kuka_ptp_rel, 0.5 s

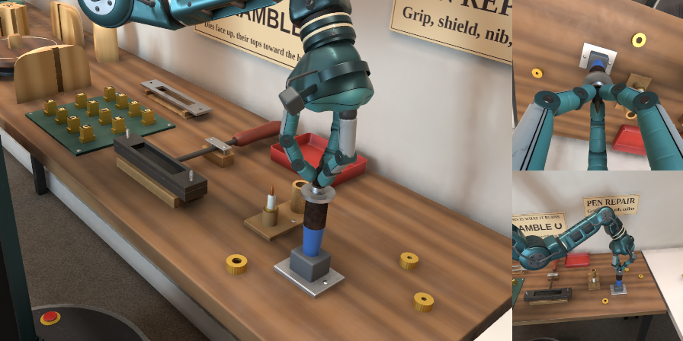R joints 9 28 82 -25 -78 -142, 567 -127 165, 0 0 -100, -65 76 0, 7, tips 0 -11 152, 10 6 152, -12 7 152. Torso joints 771. Base. Camera 622 -767 507, -18 86 -48, 97 23 5

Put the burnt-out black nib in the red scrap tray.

PTP_REL {A1 -0.28, A2 1.41, A3 4.96, A4 0.54, A5 -5.96, A6 -2.30}
GRIP(0.0)
